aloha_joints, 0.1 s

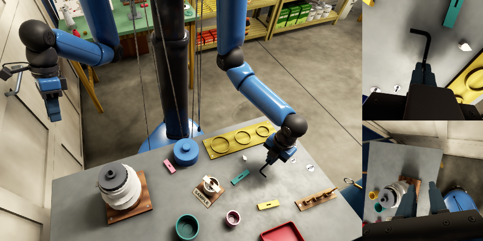R joints 14 -7 143 0 -112 -146, 404 -298 1135, 41 -11 -90, -70 -68 -24, 27. L joints 37 2 83 2 -85 -84, 377 430 846, 2 -2 -100, -73 -68 0, 6. Torso joints 831. Base. Camera 779 124 1620, -60 -6 -80, -6 100 -3
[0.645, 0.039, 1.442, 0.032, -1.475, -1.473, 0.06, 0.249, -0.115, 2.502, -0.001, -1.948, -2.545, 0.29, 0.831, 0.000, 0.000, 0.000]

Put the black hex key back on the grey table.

[0.651, 0.068, 1.337, 0.006, -1.401, -1.521, 0.00, 0.250, -0.115, 2.503, 0.000, -1.948, -2.546, 0.29, 0.831, 0.000, 0.000, 0.000]
